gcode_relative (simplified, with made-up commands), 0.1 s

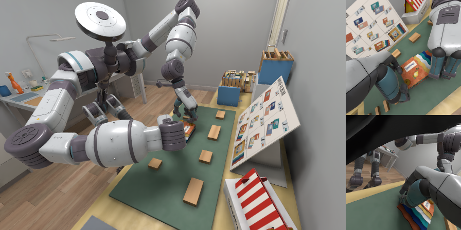R 645 -123 37, -30 30 -91, -63 65 42, 4, tips 21 46 153, 29 71 155, 6 70 154. L 668 5 61, -22 -1 -98, -98 -4 22, 21, tips 24 -29 134, 25 -87 135, 9 -54 92. Camera 1048 -542 506, -54 65 -53, 80 60 -7

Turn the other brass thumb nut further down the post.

T1 G91 G1 X0.0 Y0.1 Z0.0 A0.0 B0.0 C0.0 S4.4
T2 G91 G1 X-2.8 Y-0.9 Z-0.5 A-0.2 B-1.6 C11.0 S20.8
